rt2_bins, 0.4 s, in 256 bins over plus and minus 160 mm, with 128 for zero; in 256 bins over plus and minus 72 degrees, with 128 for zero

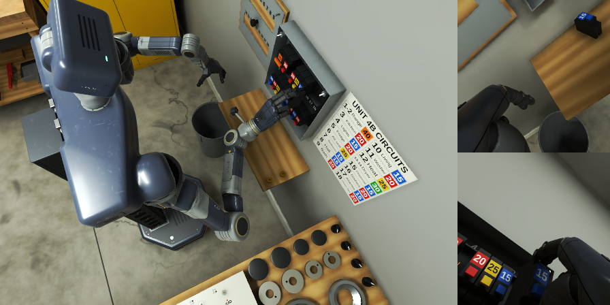R 574 -96 1258, 100 -4 0, 0 0 100, 68, tips 15 6 124, 24 89 126, 6 89 125, -10 43 56, -22 42 51. L 431 258 1027, -21 0 -98, -98 3 21, 96, tips 15 12 123, 23 -104 125, 6 -106 125, -10 -40 66, -22 -39 59. Base. Camera 141 -443 1989, 20 34 -92, 90 -44 3

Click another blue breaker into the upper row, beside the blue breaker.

0 158 127 129 124 128 128 114 128 128 128 128 128 128 128 128 128 128 128 128 128 128 128 128 128 128 128 128 128 0 128 128 128 128 128 128 128 128 128 128 128 128 128 128 128 128 128 128
